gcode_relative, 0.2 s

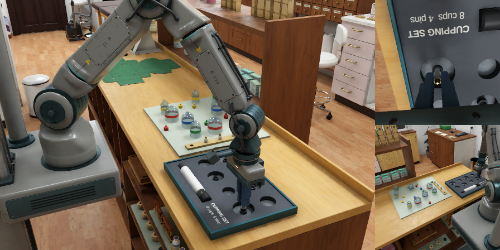R 449 -301 51, 0 -1 -100, 0 100 -1, 10. Base. Camera 34 -975 649, 33 84 -44, 93 -38 -2

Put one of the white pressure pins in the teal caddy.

G91 G1 X-0.1 Y0.0 Z-10.0 A0.0 B0.0 C0.0 S0.0
